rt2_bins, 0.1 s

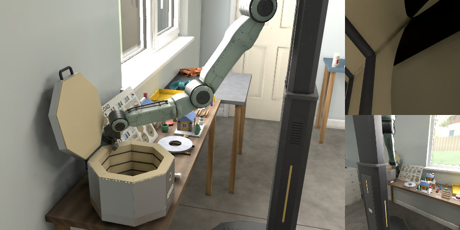R 640 304 27, -12 -17 -98, 96 24 -16, 12, tips 19 39 148, 32 70 150, 8 70 150, -13 48 76. Base. Camera -12 1526 846, 25 -89 -38, -96 -27 1

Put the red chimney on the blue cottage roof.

0 125 128 132 129 128 133 255 128 128 128 128 128 128 128 128 128 128 128 128 128 128 128
